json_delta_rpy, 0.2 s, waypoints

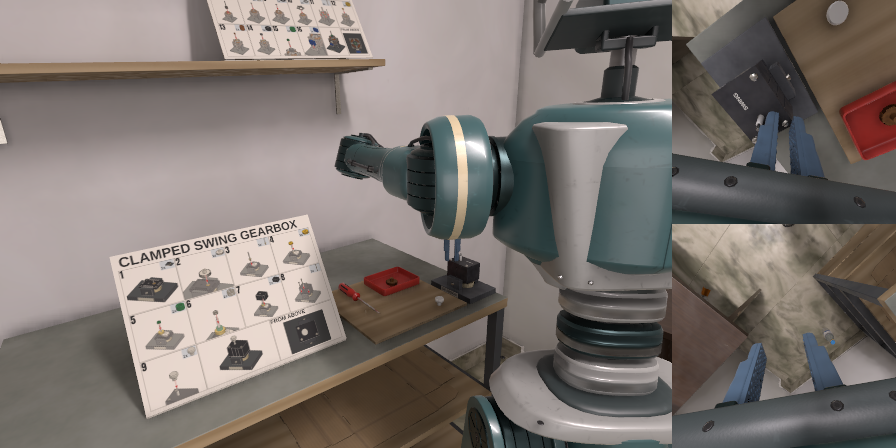R 390 -228 180, -1 0 -100, -2 100 0, 40. L 484 104 97, 1 0 -100, 17 99 0, 13. Base. Camera -549 346 530, 95 6 -30, 5 -100 -6

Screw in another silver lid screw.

{"right": {"position": {"x": 0.0, "y": 0.0, "z": -0.1}, "rotation": {"roll": 0.0, "pitch": -0.1, "yaw": 0.0}}, "left": {"position": {"x": 1.0, "y": -1.0, "z": 22.0}, "rotation": {"roll": 0.0, "pitch": 0.0, "yaw": 2.5}}, "base": {"forward": -0.2, "left": 0.1, "turn_left": 0.0}}
